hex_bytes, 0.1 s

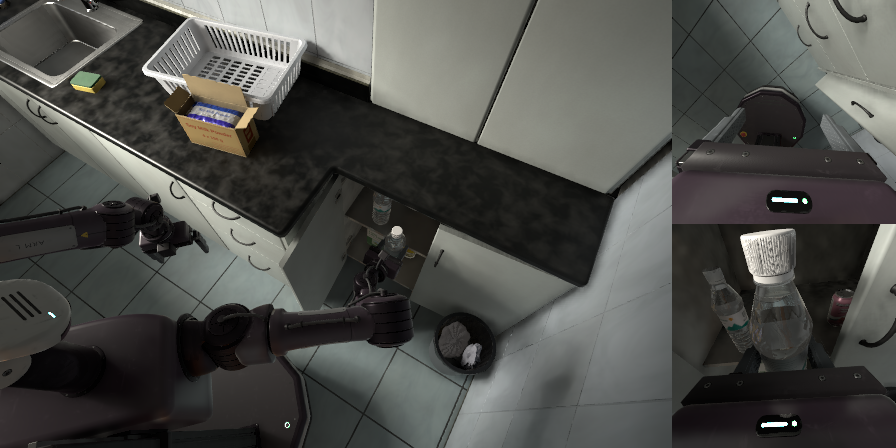R 134 1072 504, 51 34 79, 84 0 -55, 58. L -461 867 396, 0 100 0, 97 0 23, 110. Camera 1665, -5 88 48, 100 6 0

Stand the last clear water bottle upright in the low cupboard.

83D7FB92281F8037F694F7FF7FF800800800800000
